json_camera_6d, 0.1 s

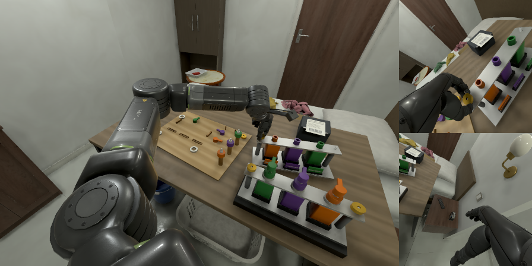R 490 245 4, 3 78 62, 81 -38 45, 96, tips 15 -12 123, 21 106 124, 4 106 125, -13 107 122, -28 104 102. L 249 9 670, 2 78 62, -60 51 -62, 20, tips 15 -29 124, 24 -65 125, 6 -64 125, -10 -40 62, -21 -40 56. Base. Head 54 37. Camera 1400, -3 -78 -62
{"right": {"position": [0.490, 0.245, 0.004], "rotation": [-0.588, -0.490, 0.644, 0.809, -0.382, 0.448], "gripper": 0.096, "thumb": [0.015, -0.012, 0.123], "index": [0.021, 0.106, 0.124], "middle": [0.004, 0.106, 0.125], "ring": [-0.013, 0.107, 0.122], "little": [-0.028, 0.104, 0.102]}, "left": {"position": [0.249, 0.009, 0.670], "rotation": [0.802, 0.355, -0.480, -0.596, 0.509, -0.621], "gripper": 0.020, "thumb": [0.015, -0.029, 0.124], "index": [0.024, -0.065, 0.125], "middle": [0.006, -0.064, 0.125], "ring": [-0.010, -0.040, 0.062], "little": [-0.021, -0.040, 0.056]}, "base": [0.000, 0.000, 0.000], "head": [0.942, 0.647]}

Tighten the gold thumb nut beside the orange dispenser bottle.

{"right": {"position": [0.490, 0.245, 0.004], "rotation": [-0.588, -0.490, 0.644, 0.809, -0.383, 0.447], "gripper": 0.096, "thumb": [0.015, -0.012, 0.123], "index": [0.021, 0.106, 0.124], "middle": [0.004, 0.106, 0.125], "ring": [-0.013, 0.107, 0.122], "little": [-0.028, 0.104, 0.102]}, "left": {"position": [0.249, 0.009, 0.669], "rotation": [0.498, 0.525, -0.690, -0.867, 0.330, -0.374], "gripper": 0.006, "thumb": [0.015, -0.034, 0.123], "index": [0.023, -0.062, 0.124], "middle": [0.006, -0.061, 0.124], "ring": [-0.010, -0.040, 0.060], "little": [-0.021, -0.041, 0.054]}, "base": [0.000, 0.000, 0.000], "head": [0.942, 0.647]}
